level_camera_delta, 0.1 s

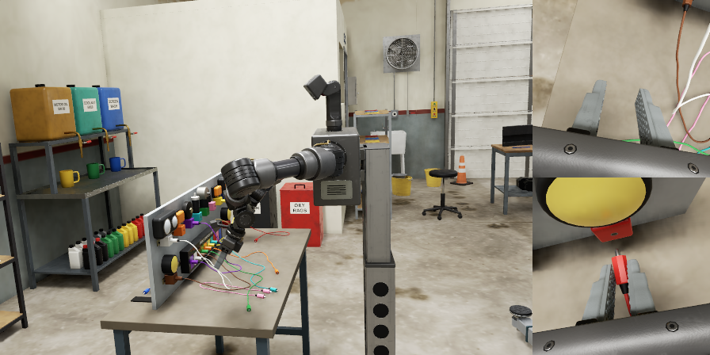R -194 689 2518, -58 80 12, 21 0 98, 15. L -206 600 1639, -50 87 7, 15 0 99, 33. Base. Camera 1584, -1 17 98, 100 5 0

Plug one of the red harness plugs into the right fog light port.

R497500501500500500493 L500500500 B500500500
